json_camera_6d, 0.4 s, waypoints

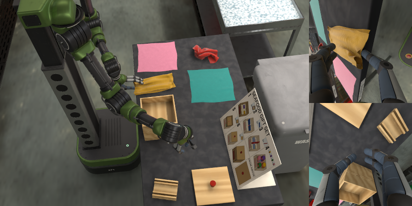R 140 210 1518, 7 57 82, -76 56 -33, 18, tips 0 -18 146, 12 17 147, -12 17 147. L -126 -101 1980, 74 33 58, -66 48 57, 59, tips 0 11 147, 12 -66 147, -12 -65 147. Base. Camera 1566, -7 -58 -81
{"right": {"position": [0.140, 0.210, 1.518], "rotation": [0.645, 0.598, -0.476, -0.761, 0.561, -0.326], "gripper": 0.018, "thumb": [0.000, -0.018, 0.146], "index": [0.012, 0.017, 0.147], "middle": [-0.012, 0.017, 0.147]}, "left": {"position": [-0.126, -0.101, 1.980], "rotation": [0.088, 0.809, -0.582, -0.662, 0.484, 0.573], "gripper": 0.059, "thumb": [0.000, 0.011, 0.147], "index": [0.012, -0.066, 0.147], "middle": [-0.012, -0.065, 0.147]}, "base": [0.000, 0.000, 0.000]}

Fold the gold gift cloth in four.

{"right": {"position": [0.141, 0.210, 1.519], "rotation": [0.645, 0.599, -0.476, -0.761, 0.560, -0.327], "gripper": 0.019, "thumb": [0.000, -0.019, 0.146], "index": [0.012, 0.017, 0.147], "middle": [-0.012, 0.017, 0.147]}, "left": {"position": [-0.123, -0.103, 1.978], "rotation": [0.090, 0.807, -0.583, -0.654, 0.490, 0.577], "gripper": 0.047, "thumb": [0.000, -0.002, 0.138], "index": [0.012, -0.066, 0.146], "middle": [-0.012, -0.065, 0.146]}, "base": [0.000, 0.000, 0.000]}
